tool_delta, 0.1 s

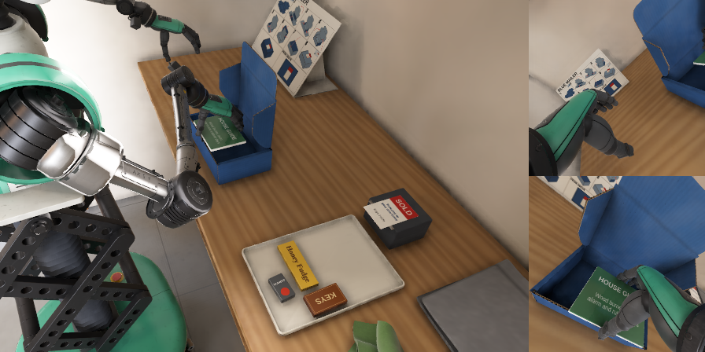R -98 704 928, -1 100 7, 90 -2 44, 96, tips 15 -12 123, 21 103 125, 4 104 125, -13 104 122, -28 100 105. L -237 628 1215, 23 97 6, -95 24 -22, 84, tips 15 3 125, 21 -96 126, 4 -97 126, -13 -97 121, -28 -97 106. Base. Camera 1573, 3 69 72, 100 -5 0

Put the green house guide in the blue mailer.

R515530515500501500490t500521504i500488503m500497500r500497500l500501500 L500500500500500500499m500501499r500500500l500499500 B500500500
